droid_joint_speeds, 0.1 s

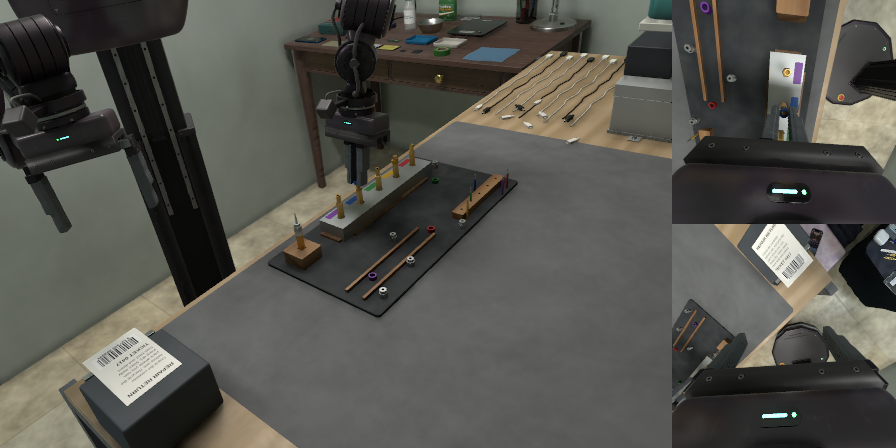R joints 10 -4 -24 113 2 -114 32, 460 -52 221, 16 7 -99, -16 -98 -10, 110. L joints 37 88 -73 120 -51 -13 -125, 317 340 88, 8 -14 -99, -86 -51 0, 12. Torso joints 834. Base. Camera 1133 91 539, -82 20 -54, 31 94 -13

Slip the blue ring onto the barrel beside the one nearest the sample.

[0.00, 0.00, 0.00, 0.00, 0.00, 0.00, 0.00, 0.00, 0.18, -0.50, 0.09, -0.09, -0.92, -0.50, 0.53, 1.00, 0.000, 0.000, 0.000, 0.00]
